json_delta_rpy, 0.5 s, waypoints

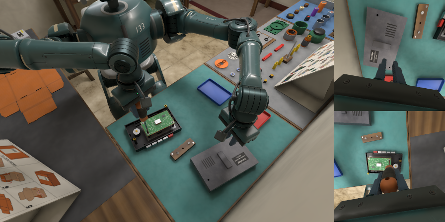R 412 -47 203, 1 1 -100, 34 -94 -1, 32. L 580 190 111, 0 0 -100, -100 -7 0, 18. Base. Camera 756 -77 676, -53 18 -83, 39 92 -5

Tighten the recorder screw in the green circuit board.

{"right": {"position": {"x": 0.6, "y": 2.9, "z": -2.1}, "rotation": {"roll": -0.7, "pitch": -0.8, "yaw": -65.5}, "grip": 0.00}, "left": {"position": {"x": 0.5, "y": -0.1, "z": -0.6}}, "base": {"forward": -0.2, "left": 0.0, "turn_left": 0.0}}
